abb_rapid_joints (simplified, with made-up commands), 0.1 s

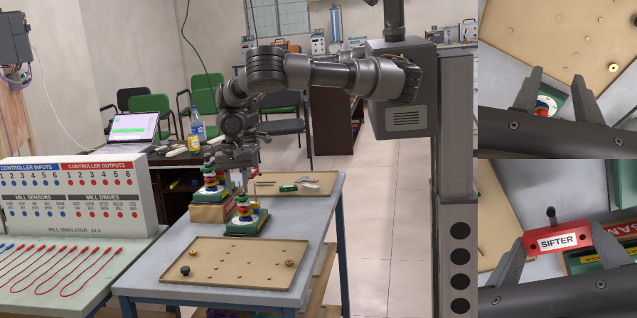R joints 91 19 -110 80 -70 3 -17, 579 -181 146, 1 0 -100, 18 98 0, 75. L joints 107 28 -122 97 -65 12 76, 551 250 228, 0 0 -100, 99 16 0, 36. Torso joints 828. Base. Camera 230 1700 746, 20 -94 -27, -98 -17 -12
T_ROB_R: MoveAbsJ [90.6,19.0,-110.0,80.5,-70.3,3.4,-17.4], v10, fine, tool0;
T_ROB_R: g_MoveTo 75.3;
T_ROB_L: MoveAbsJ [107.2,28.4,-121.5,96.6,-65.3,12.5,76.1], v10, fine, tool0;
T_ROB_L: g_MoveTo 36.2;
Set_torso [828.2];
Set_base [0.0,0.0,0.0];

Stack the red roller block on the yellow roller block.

T_ROB_R: MoveAbsJ [93.0,14.7,-110.8,79.5,-70.8,6.8,2.4], v200, fine, tool0;
T_ROB_R: g_MoveTo 58.3;
T_ROB_L: MoveAbsJ [107.1,28.4,-121.6,96.5,-65.3,12.4,76.0], v30, fine, tool0;
